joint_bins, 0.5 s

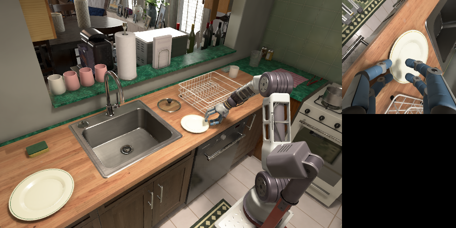R joints 37 34 102 47 50 -115, 835 -232 55, 40 41 -82, 58 58 57, 28, tips 18 -22 147, 18 22 147, -18 22 147, -18 -22 147. Torso joints 403. Base. Camera 188 716 920, 59 -54 -60, -64 -77 7

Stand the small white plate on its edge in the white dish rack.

126 138 129 138 120 116 57 128 128 128 128 128 128 128 128 128 128 128 128 128 128 128 128
